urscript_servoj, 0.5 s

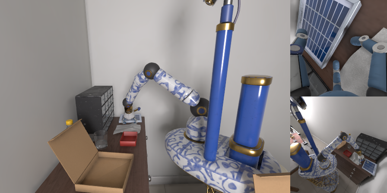R joints -28 49 -19 96 -43 25 -80, 639 12 19, 40 -42 -81, -57 58 -58, 95, tips 0 -83 147, 39 16 142, -40 15 143. Torso joints 524. Camera -245 762 512, 67 -71 -23, -73 -69 0
servoj([-0.4833, 0.8623, -0.3356, 1.6837, -0.7538, 0.4328, -1.3911])
rq_move(84)
set_thumb([0.000, -0.083, 0.147])
set_index([0.039, 0.016, 0.142])
set_middle([-0.040, 0.015, 0.143])
set_torso([0.524])

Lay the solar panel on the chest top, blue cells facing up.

servoj([-0.2421, 0.8335, -0.0974, 1.5901, -0.6172, 0.5454, -1.6585])
rq_move(0)
set_index([0.080, 0.050, 0.136])
set_middle([-0.079, 0.051, 0.136])
set_torso([0.523])
